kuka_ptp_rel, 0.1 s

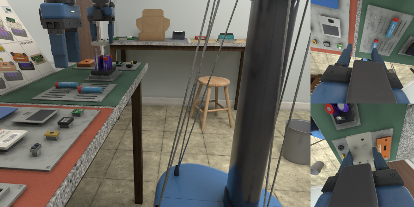R joints -12 6 90 0 -96 -78, 468 -131 916, 0 0 -100, 100 1 0, 58. L joints 9 -1 97 0 -96 -9, 423 273 906, 0 0 -100, 1 -100 0, 58. Torso joints 832. Base. Camera 156 806 1001, 10 -93 -35, -99 -11 0

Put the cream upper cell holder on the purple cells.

R: PTP_REL {A1 -2.85, A2 -0.15, A3 1.07, A4 0.10, A5 -0.73, A6 2.64}
R: GRIP(51.8)
